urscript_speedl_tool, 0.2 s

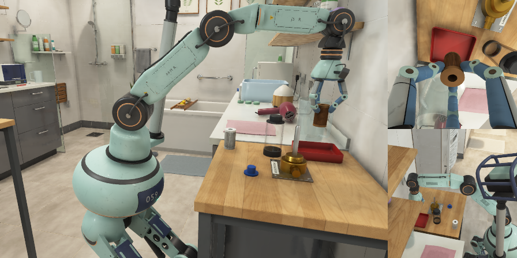R 412 155 806, -1 100 0, -86 -1 52, 32, tips 0 -23 145, 20 12 145, -21 13 145. Base. Camera 319, 0 28 96, 100 -2 0

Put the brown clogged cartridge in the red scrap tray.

speedl(in_tool([-0.006, -0.001, 0.048, 0.03, 0.03, -0.04]), a=5)
rq_move(204)
set_thumb([0.000, -0.007, 0.006])
set_index([0.003, 0.005, 0.007])
set_middle([-0.003, 0.002, 0.009])
set_base([0.000, 0.000, 0.00])
